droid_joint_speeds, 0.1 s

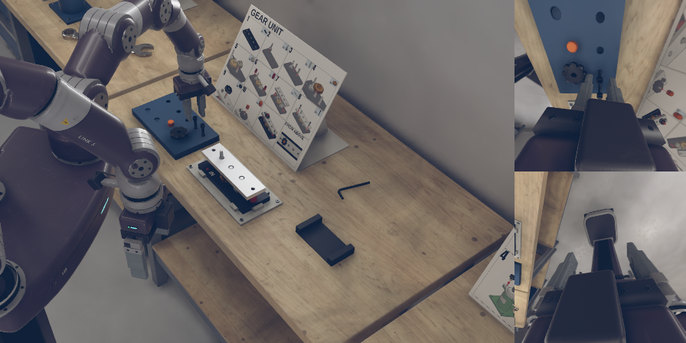R joints -36 -4 26 119 0 39 36, 285 -26 337, 0 0 -100, 0 -100 0, 94. L joints 83 65 22 59 0 35 46, 119 674 75, 0 0 -100, 77 64 0, 29. Torso joints 885. Base. Camera 659 -737 1256, -18 71 -68, 97 25 0

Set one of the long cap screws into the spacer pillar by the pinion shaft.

[0.00, 0.00, 0.00, 0.00, 0.00, 0.00, -0.01, 0.00, 0.00, 0.04, 0.02, -0.01, -0.03, -0.07, 0.02, 0.69, 0.001, 0.000, 0.000, 0.00]
